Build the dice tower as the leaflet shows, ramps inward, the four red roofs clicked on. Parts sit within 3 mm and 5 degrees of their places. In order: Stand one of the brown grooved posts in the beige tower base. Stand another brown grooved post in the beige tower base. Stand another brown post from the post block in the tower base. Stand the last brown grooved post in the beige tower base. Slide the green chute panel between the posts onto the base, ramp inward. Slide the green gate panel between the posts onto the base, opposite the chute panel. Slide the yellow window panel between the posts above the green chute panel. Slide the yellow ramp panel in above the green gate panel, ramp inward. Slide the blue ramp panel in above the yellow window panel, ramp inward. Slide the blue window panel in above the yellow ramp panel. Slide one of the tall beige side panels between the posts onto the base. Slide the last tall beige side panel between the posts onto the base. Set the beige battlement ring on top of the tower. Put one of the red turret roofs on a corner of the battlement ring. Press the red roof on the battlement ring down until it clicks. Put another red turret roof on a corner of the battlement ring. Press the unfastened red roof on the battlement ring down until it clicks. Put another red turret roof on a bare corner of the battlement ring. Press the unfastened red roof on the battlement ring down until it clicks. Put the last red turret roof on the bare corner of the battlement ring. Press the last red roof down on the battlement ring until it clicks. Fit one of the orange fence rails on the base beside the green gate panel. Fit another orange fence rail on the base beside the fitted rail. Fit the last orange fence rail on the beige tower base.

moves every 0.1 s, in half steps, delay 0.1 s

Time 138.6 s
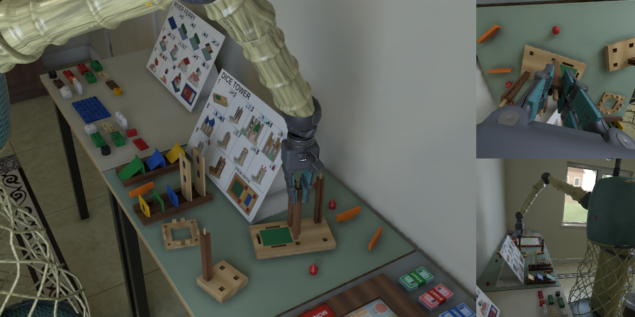C536 R534735543500600500402500482017e483579495

R502510504
R499502502
hold
hold
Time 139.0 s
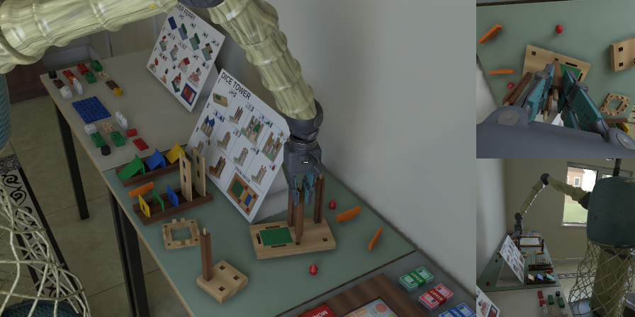C536 R535737544500600501401500483017e484581496

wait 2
R498500496
R499502492500502503500
R499502494
R501502498500500500500
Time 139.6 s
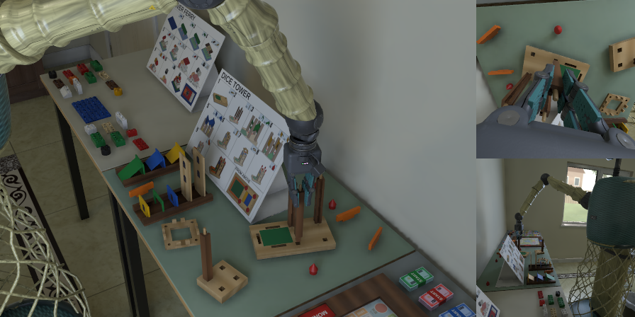C536 R535738543499600501401499484017e484582495

R499500502
hold
hold
hold
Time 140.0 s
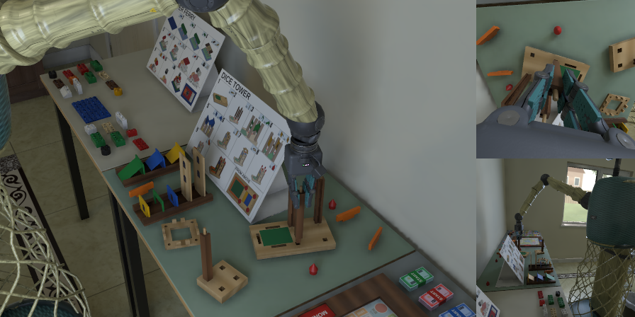C536 R536738543499600501401499484017e484583495

hold
R498498499
hold
hold
